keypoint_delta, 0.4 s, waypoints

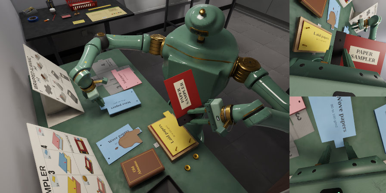R -239 698 607, 23 97 11, 43 1 -90, 44. L 188 554 402, -72 58 37, -33 -76 55, 31. Base. Camera 773, 0 74 68, 100 0 0

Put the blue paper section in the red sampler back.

R504538499497501499497502499 L500500500511523483490476517 B500500500
